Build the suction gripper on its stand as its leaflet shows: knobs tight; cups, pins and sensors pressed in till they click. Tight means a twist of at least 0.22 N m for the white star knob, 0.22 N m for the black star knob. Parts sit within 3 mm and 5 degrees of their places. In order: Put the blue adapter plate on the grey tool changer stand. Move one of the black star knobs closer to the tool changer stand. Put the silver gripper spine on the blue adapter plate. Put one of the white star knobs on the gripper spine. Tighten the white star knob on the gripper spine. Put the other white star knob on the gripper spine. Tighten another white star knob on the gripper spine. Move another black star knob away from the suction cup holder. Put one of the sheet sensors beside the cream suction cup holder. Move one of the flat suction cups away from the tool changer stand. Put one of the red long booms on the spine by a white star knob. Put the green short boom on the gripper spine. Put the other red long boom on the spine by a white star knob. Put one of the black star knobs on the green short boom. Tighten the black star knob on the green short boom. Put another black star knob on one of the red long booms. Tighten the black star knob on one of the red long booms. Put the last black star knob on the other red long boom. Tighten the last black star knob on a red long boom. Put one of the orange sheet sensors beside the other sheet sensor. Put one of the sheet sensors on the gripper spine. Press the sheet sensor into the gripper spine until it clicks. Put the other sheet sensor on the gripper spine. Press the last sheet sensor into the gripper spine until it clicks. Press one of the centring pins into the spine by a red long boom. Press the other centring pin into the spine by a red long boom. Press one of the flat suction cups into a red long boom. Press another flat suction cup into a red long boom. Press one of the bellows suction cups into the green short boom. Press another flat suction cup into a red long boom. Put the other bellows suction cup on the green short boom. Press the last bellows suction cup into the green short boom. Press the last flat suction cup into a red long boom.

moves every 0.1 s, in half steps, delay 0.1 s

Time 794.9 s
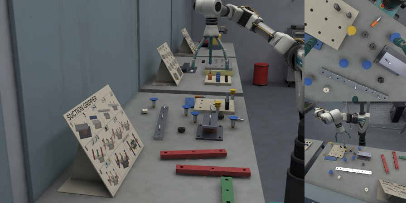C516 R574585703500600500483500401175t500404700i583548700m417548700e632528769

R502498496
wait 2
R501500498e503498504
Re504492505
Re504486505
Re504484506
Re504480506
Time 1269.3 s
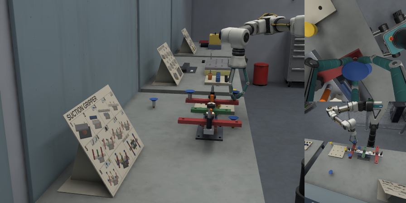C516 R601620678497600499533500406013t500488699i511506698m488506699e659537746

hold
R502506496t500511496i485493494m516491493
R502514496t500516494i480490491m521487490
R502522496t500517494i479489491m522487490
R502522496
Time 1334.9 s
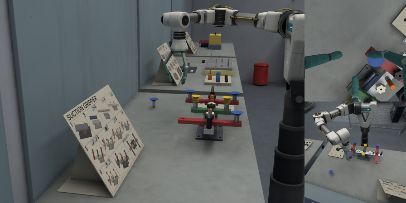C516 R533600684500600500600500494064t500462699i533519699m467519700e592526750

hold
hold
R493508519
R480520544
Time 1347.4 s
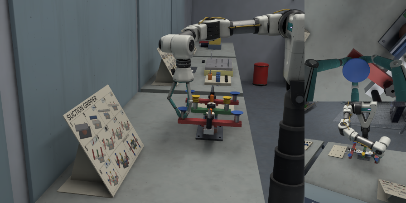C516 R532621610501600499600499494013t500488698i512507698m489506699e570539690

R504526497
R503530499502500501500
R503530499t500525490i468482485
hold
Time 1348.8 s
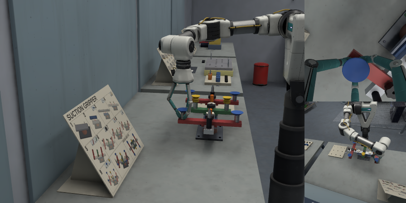C516 R532622610501600500600499494013t500488698i512507699m489506699e570540690

hold
hold
R503488499t500519493i475486488m525486488
Rt500507498i491495497m509495497
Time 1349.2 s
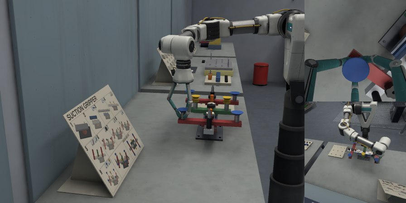C516 R532621610501600500600499494013t500487698i512506699m489506699e570539690

R503486499t500499500i501500500m499500500
R503486499t500499500i501501500m499501500
R503488499t500498499i501501499m499501499
R503494499t500499499i501501499m499501499
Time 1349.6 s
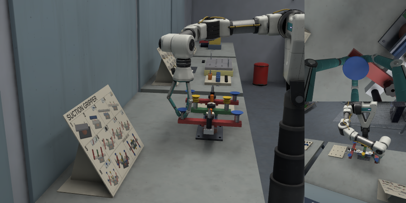C516 R532620610501600499600499494019t500485699i515508699m487507699e570539690

Rt500495500i504503500m494504500
Rt500487501i509506501m489507501
Rt500479501i513508501m486509501
Ri514508500m487508500
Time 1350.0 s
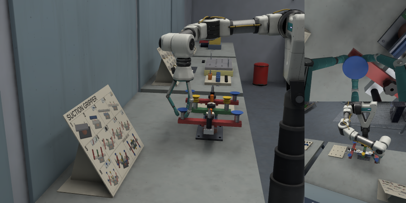C516 R532619610501600499600499494036t500475699i521512699m479512699e570538690

Rt500492500
hold
hold
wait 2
R502498496
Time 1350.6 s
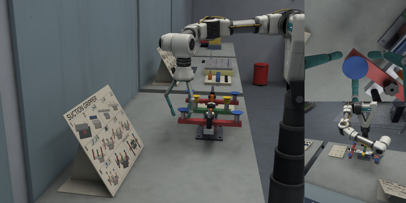C516 R532619610501600499600499494062t500462699i532519699m468518699e570538690

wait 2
R502472496
R505444498
R521414504
R541402512e502442532
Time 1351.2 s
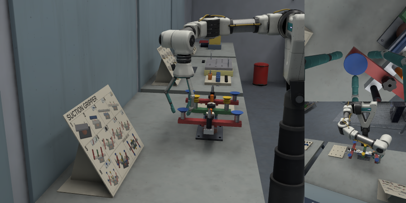C516 R532614609500600499600499494062t500462699i532519699m468518699e570537690

R563398521
R582402528
R591408533503500499500
R591416533
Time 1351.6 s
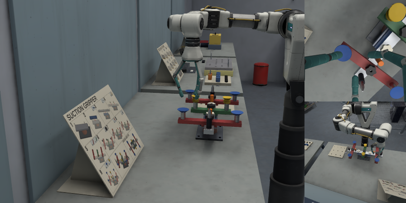C516 R543598613500600499600500494062t500462699i532518699m468518699e570527697

R578438528503500499500
R560462519
R536484509
R517494502
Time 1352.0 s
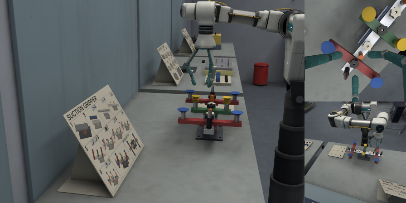C516 R555588618499600500600501494062t500462699i532518699m468518699e572520705

hold
hold
hold
hold
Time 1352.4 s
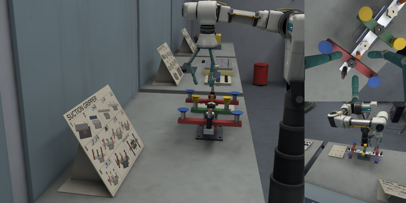C516 R556588619500600500600500494062t500462699i532518699m468518699e572520705

hold
hold
hold
hold
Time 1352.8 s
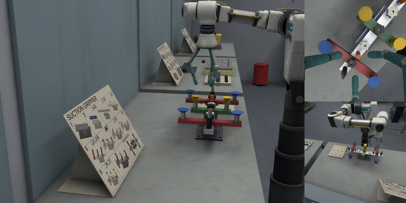C516 R556588619500600500600500494062t500462699i532518699m468518699e572520705

hold
hold
hold
hold
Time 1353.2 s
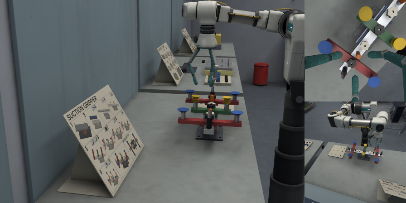C516 R556588619500600500600500494062t500462699i532518699m468518699e572520705

done
